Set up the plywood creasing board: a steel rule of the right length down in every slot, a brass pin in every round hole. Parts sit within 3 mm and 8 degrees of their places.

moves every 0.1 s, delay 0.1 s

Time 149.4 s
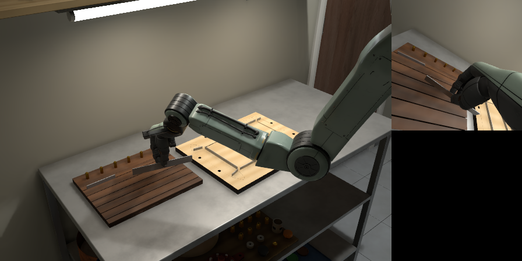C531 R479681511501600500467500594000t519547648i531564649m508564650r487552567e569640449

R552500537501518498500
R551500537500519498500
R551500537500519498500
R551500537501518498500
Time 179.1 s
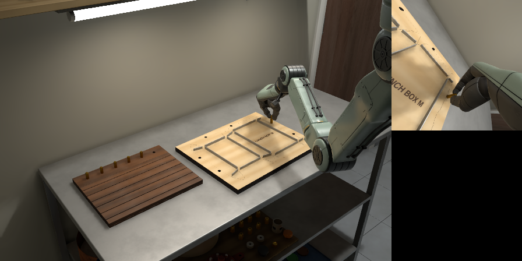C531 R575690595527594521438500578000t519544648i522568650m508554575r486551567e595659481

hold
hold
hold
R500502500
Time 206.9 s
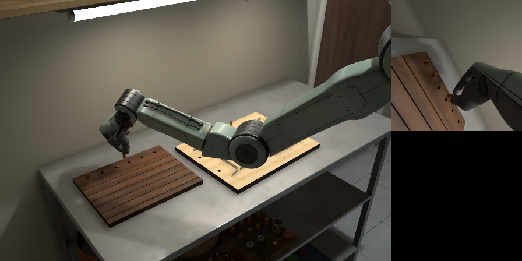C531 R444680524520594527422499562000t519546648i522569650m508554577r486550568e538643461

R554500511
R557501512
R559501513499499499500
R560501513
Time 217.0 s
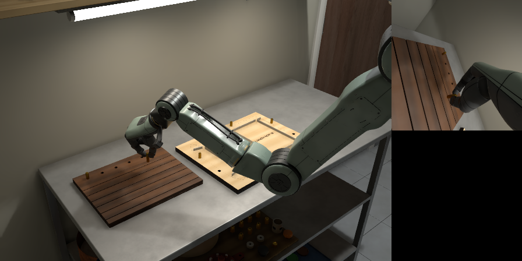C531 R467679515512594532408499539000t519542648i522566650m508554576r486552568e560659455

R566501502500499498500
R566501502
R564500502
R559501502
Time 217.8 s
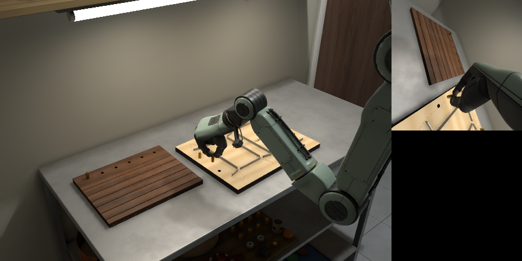C531 R515681515511594532407499536000t519542648i522566650m508554576r486552568e594671442

R510514501t501508498i501492498
Rt501504499i501495499r500499500
R500502500i501495499m500499502r500499502
Rm500499503
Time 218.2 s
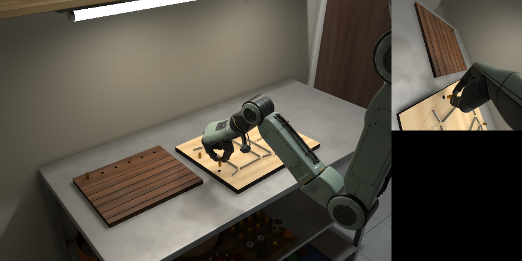C531 R518685515512594531407500536000t520542648i522567651m508554576r487551568e596671440

Rm500499504r500499503
hold
hold
R500506499i501494498
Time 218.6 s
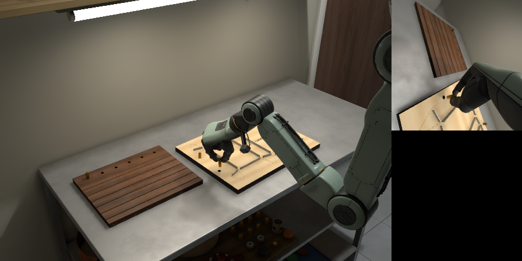C531 R518685515512594531407500536000t520542648i522566651m508553580r487550571e596671440

R499511498
R499510499
R499506501t501505499m500500499
R500504502r500500499
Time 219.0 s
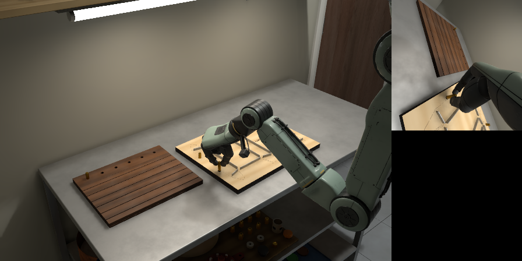C531 R517689515512594531407500536000t520541648i522566651m508553580r487550571e597671439

R500504502i501494498
R500504501t501506498m500501499
R501503500i501493498
Rr500501499
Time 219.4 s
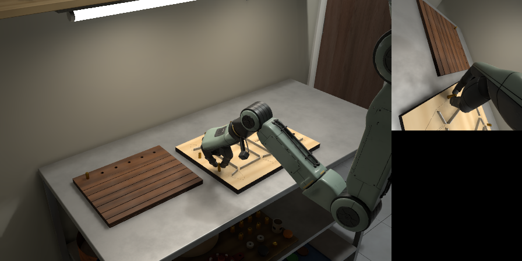C531 R517690515512594531407500536000t520542648i522566651m508554578r487550570e598671438

R500500499m500500499
Rr500501499
R500500500t501507498i501492497m500500499r500500499
Rm500500499
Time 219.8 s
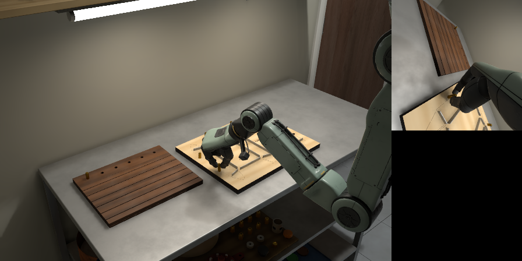C531 R517690515512594532407500536000t520542648i522566651m508554578r487551569e598671438

R501502500m500500498r500500499
R501504500
R501505500
R501504500t501508498i501492497r500500499
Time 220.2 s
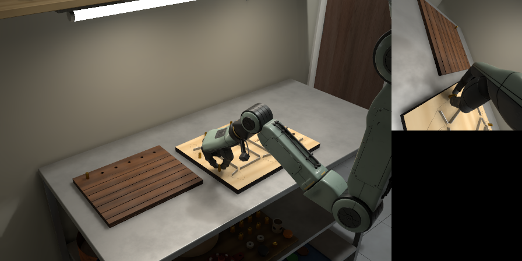C531 R518692515512594531407500536000t520542648i522566650m508554576r487551568e599671438

R500503500i501491497
R500501500
hold
hold
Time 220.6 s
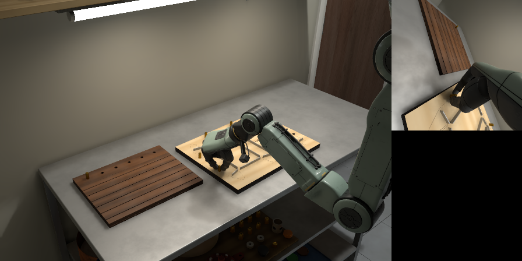C531 R518693515512594531407500536000t520542648i522566650m508554576r487551567e599671437

R500501500t500506499i501493498
Rt500502499i500498499
Rt500499500i500501500
hold
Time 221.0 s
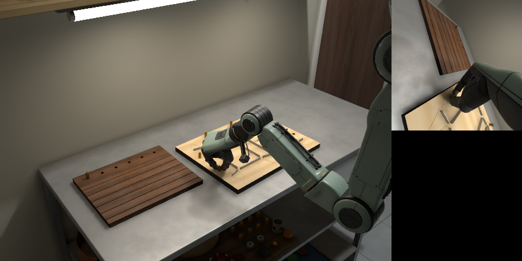C531 R518693515512594531407500536001t520541648i522567651m508554576r487551567e599671437

Rt500499500i500501500
Rt500499500
Rt500497500i499503500
Rt500494500i499508500m500499503r500499504
Rm500500505r500497507
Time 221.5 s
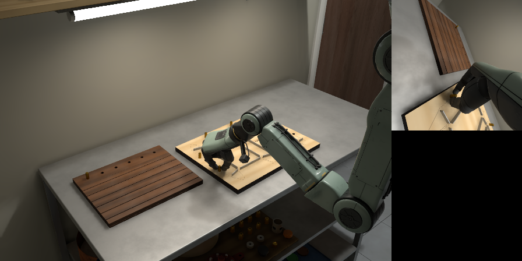C531 R518693515512594531407500536004t519538648i521569650m508554576r487551567e599671437

Rt500498500m500497507r500497508
R500499500m499499508r500499507
R500492500t500497500i499504499m499501505r500500505
R499484500t500495500i499505499m500502504
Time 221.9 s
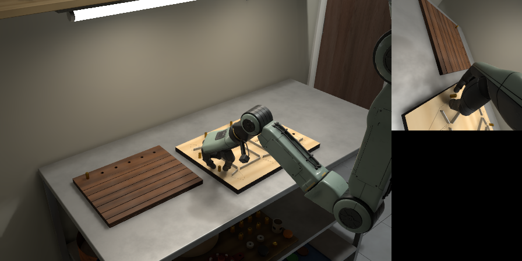C531 R518692515512594531407500536010t519535648i521576651m508551585r487548577e598671438

R491480499500499500500t500497501m500500503r500500502
R480480498500497500500t500499500m500500503
R466487497500496500500
R455495496500494499500m500500501
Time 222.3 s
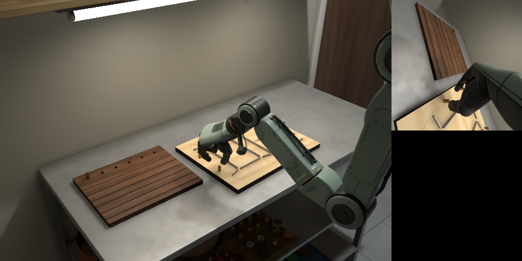C531 R511684515511594532406500534016t519531649i520581650m508553589r487548579e591670443

R446499495500493500500m500500501
R440500494500492501500
R438500494500491501500
R438500494500491501500
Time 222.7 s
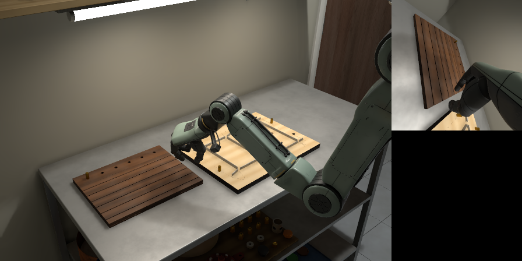C531 R487684513509594533403501523016t519532648i520581650m508553589r487548579e575666451

R439500494500492501500
R438499494500492501500
R438499494500491502500
R439500494500491502500
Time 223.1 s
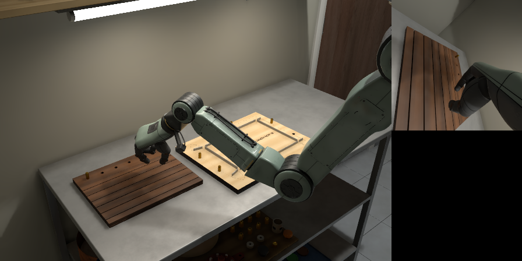C531 R459684511505594534401502511016t519532648i520581650m508553589r487548579e556657457

R442500494500492502500
R445499494500492502500
R450500496500493502500
R455500496500494502500
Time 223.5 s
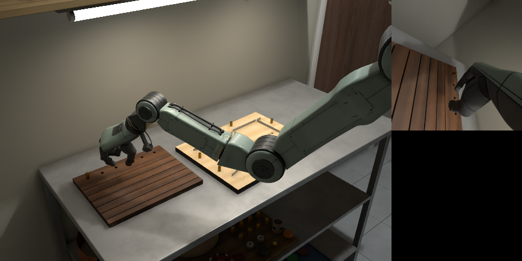C531 R433684509501594534400501499016t519532648i520581650m508553589r487548579e538643461

R460500497500494502500
R465499497500495501500
R472502498500496501500
R481507499500497502500
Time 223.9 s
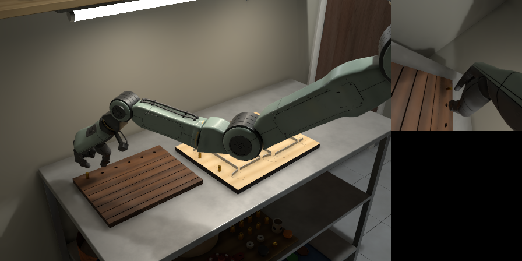C531 R416684508499594534400502491016t519532648i520581650m508553589r487548579e526628464

R491508500
R497504500
R500501501
hold
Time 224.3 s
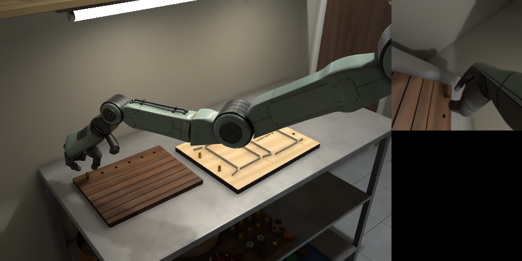C531 R412686507497594534401500489016t519532648i520581650m508553589r487548579e524625464

hold
hold
R500506501t500502500i500498500
R500512501t500504500i500497500
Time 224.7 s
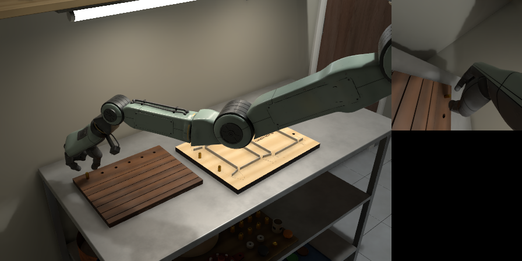C531 R412687508496594534401500489016t519532648i520581650m508553589r487548579e524625465

R500514500i500497500
R500512500t500503500i500496500
R500507500t500503500
Rt500503500i500496500
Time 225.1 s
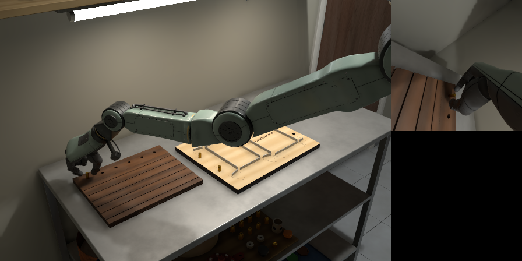C531 R412692508497594534401500490010t520536648i521577650m508553589r487548579e523624465

Rt500503500i501496500
Rt500503500i501496500
Rt500503500i501496500
Rt500503500i500496500
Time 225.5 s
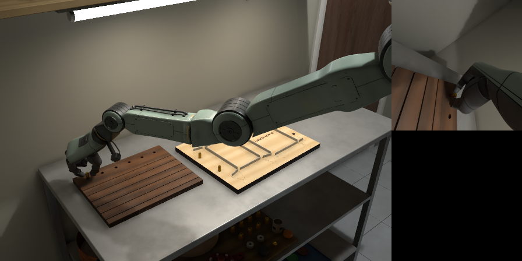C531 R412692508496594534401500490004t520539648i522573650m508553590r487548579e523624465

Rt500503500i500496500
Rt500503500i500496500
Rt499503500i500496500
Rt500501499i500498499
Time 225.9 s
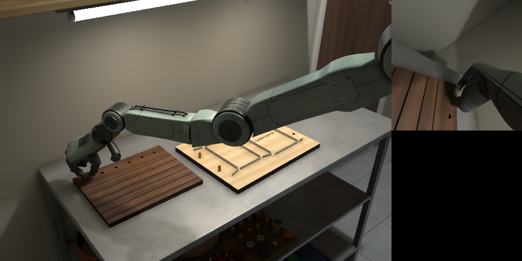C531 R412692508496594534401500490000t520542649i521569650m508553590r487548579e523624465

Rt501505498i501495498m500500498r500500498
Rt501508497i501491496m500499496r500500496
R500499500t501509498
R500492500m500500496r500500496
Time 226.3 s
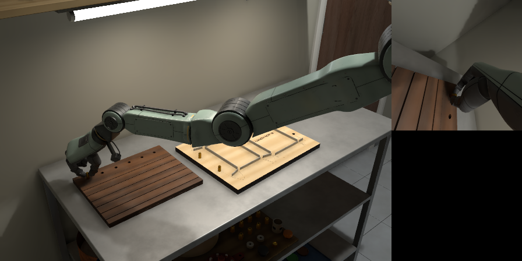C531 R412692508496594534401500490000t520543648i522568649m508552587r487549577e523624465

R502483501i501492498m500500496r500500497
R508476503m500500496r500500497
R516474506m500500496r500501497
R526481510
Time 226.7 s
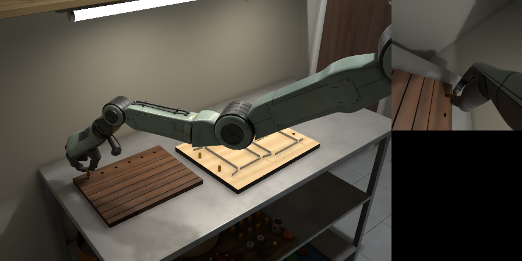C531 R414684509496594534401500489000t520544648i522568650m508552582r487549573e527630465

R533489513m500500496r500501497
R541494516
R549497519500499499500m500501497r500501497
R556500522
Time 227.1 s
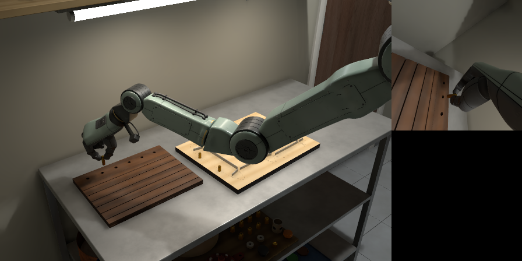C531 R430679514495594534401499489000t520544648i522568650m508552578r487550569e540643466

R559501523
R559501523
R560501524
R560501524
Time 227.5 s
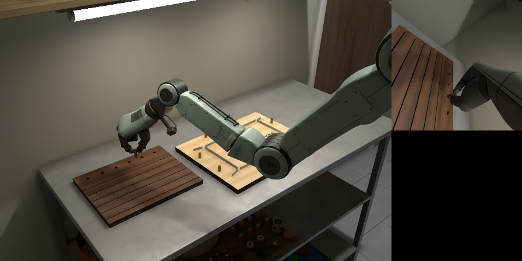C531 R456679524495594535401499488000t520544648i522568650m508554577r487551568e558654466

R560501524
R560501524
R560501523499499498500
R560500523
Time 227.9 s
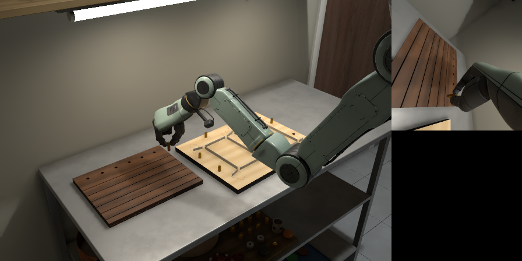C531 R483679533495594534401499488000t520544648i522568650m508554577r487551568e572661467

R560500524
R560501524500500499500
R561501524
R561501524
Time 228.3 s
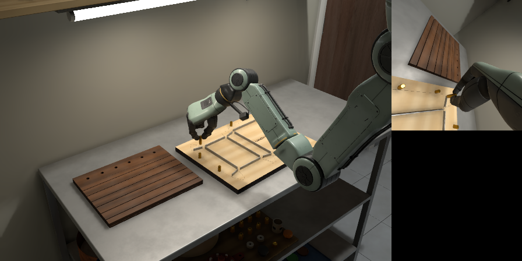C531 R510679543495594534401499487000t520544648i522568650m508554577r487551568e584664467

R559500524
R559500524
R560501524499500499500
R560501523
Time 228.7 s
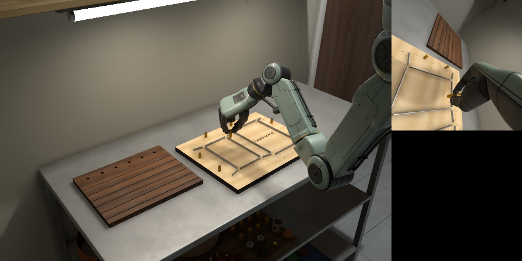C531 R536679552495594534401499487000t520544648i522568650m508554577r487551568e593664470

R560500524500499499500
R560500524
R560500524
R558500523
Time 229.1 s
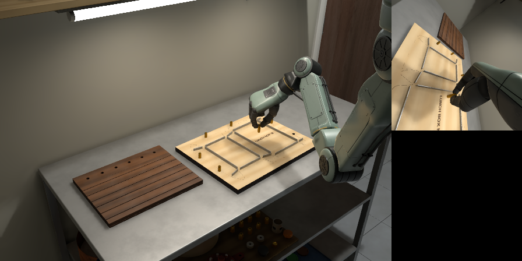C531 R563679562494594534401499485000t520544648i522568650m508554577r487551568e602662476

R553500521
R546502518
R538504515500500499500
R528508511
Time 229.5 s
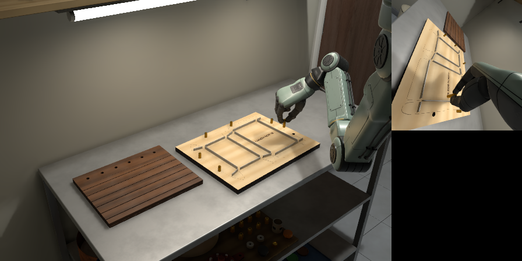C531 R586680570494594534401499485000t520544648i522568650m508554577r487551568e610659482

R517512506
R507512503
R502506501
hold
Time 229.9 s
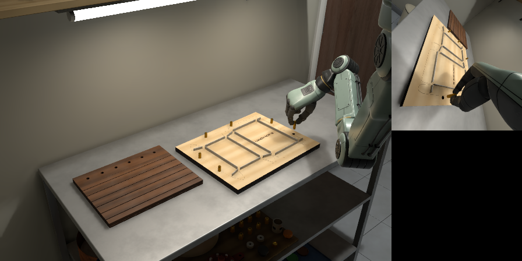C531 R592684572495594534401500485000t520544648i522568650m508554577r487551568e611658483

hold
hold
hold
R500507500
R501513499
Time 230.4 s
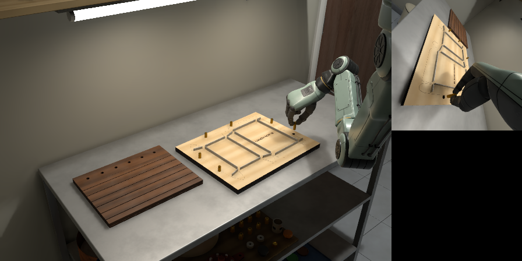C531 R592685572495594534401500485000t520544648i522568650m508554577r487551568e611659482

R501511500
R500506501
R499504501
R499504500
